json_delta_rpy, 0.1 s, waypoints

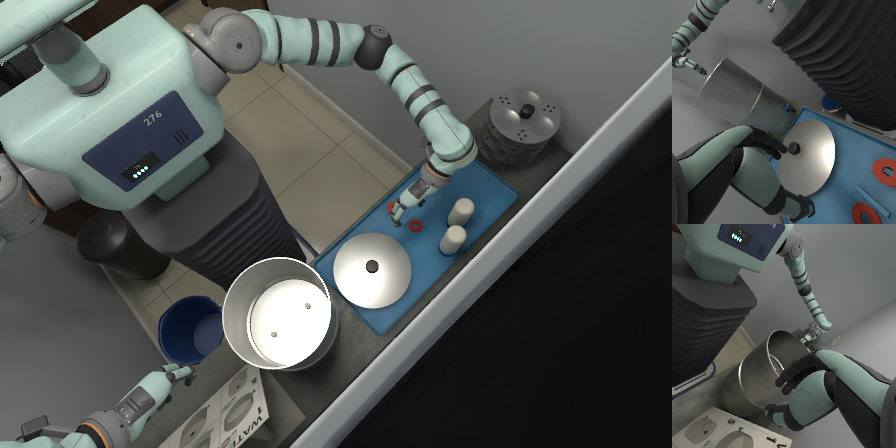R 429 -219 379, 0 0 -100, -17 99 0, 24, tips 13 21 104, 18 58 105, 3 58 106. L 433 340 149, 12 -7 -99, 12 99 -5, 62, tips 13 -2 104, 18 -77 105, 4 -77 105. Base. Camera 611 15 989, -31 20 -93, 68 73 -7

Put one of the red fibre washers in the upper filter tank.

{"right": {"position": {"x": -0.3, "y": 0.3, "z": 0.2}, "rotation": {"roll": -0.3, "pitch": 0.0, "yaw": -0.8}, "thumb": {"thumb_x": 0.6, "thumb_y": 0.5, "thumb_z": -0.2}, "index": {"index_x": 0.0, "index_y": -0.1, "index_z": 0.0}, "middle": {"middle_x": 0.0, "middle_y": -0.1, "middle_z": 0.0}}, "left": {"position": {"x": 10.3, "y": 10.9, "z": 0.0}, "rotation": {"roll": -0.1, "pitch": 2.6, "yaw": 17.0}, "grip": 0.70, "thumb": {"thumb_x": 0.0, "thumb_y": -1.0, "thumb_z": 0.0}, "index": {"index_x": 0.0, "index_y": 1.0, "index_z": 0.0}, "middle": {"middle_x": 0.0, "middle_y": 1.0, "middle_z": 0.0}}, "base": {"forward": 0.0, "left": 0.1, "turn_left": 0.0}}
